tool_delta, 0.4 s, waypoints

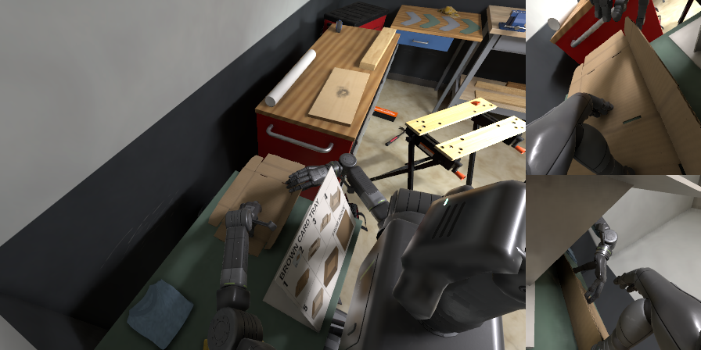R 117 803 606, -78 62 -7, -50 -69 -51, 96, tips 16 -11 122, 21 106 124, 4 106 125, -13 107 122, -28 104 102. L -51 873 499, 0 100 4, -23 4 -97, 96, tips 15 9 122, 21 -104 125, 4 -104 125, -12 -106 122, -28 -105 102. Base. Camera 1689, -2 76 65, 100 2 0

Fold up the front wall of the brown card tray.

R490508506501504497492t495504500i500500500r500500500 L501503514497501500500t503499500i500498500m500491500r500500500l501500500 B500500500
